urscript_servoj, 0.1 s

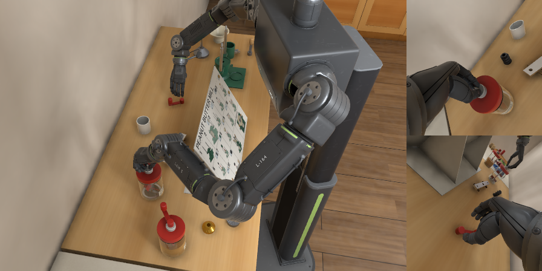R joints 3 65 -41 61 128 -57 -120, 310 -472 872, 1 0 -100, 28 96 0, 42, tips 13 12 104, 18 67 105, 3 67 105, -10 68 102, -23 69 92. L joints 44 22 -80 90 24 -51 41, 483 -23 952, 1 -1 -100, -81 59 -1, 4, tips 13 -32 103, 17 -48 104, 4 -49 104, -10 -47 102, -23 -49 92. Torso joints 935. Base. Camera 435 767 1972, -12 -65 -75, -99 17 0
servoj([0.0604, 1.1396, -0.7150, 1.0612, 2.2389, -0.9916, -2.0891]) # right
rq_move(123) # right
set_thumb([0.013, 0.012, 0.104]) # right
set_index([0.018, 0.067, 0.105]) # right
set_middle([0.003, 0.067, 0.105]) # right
set_ring([-0.010, 0.068, 0.102]) # right
set_little([-0.023, 0.069, 0.092]) # right
servoj([0.7722, 0.3915, -1.3902, 1.5739, 0.4208, -0.8878, 0.7158]) # left
rq_move(242) # left
set_thumb([0.013, -0.032, 0.103]) # left
set_index([0.017, -0.048, 0.104]) # left
set_middle([0.004, -0.049, 0.104]) # left
set_ring([-0.010, -0.047, 0.102]) # left
set_little([-0.023, -0.049, 0.092]) # left
set_torso([0.935])
set_base([0.000, 0.000, 0.0000])

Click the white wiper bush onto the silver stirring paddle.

servoj([0.0725, 1.1334, -0.7180, 1.0490, 2.2327, -1.0010, -2.0866]) # right
rq_move(122) # right
set_index([0.018, 0.066, 0.105]) # right
set_middle([0.003, 0.066, 0.105]) # right
servoj([0.7583, 0.3771, -1.3972, 1.5268, 0.4133, -0.8570, 0.7091]) # left
rq_move(225) # left
set_thumb([0.013, -0.029, 0.104]) # left
set_index([0.017, -0.050, 0.105]) # left
set_middle([0.004, -0.053, 0.105]) # left
set_torso([0.934])
set_base([0.000, 0.000, -0.0003])
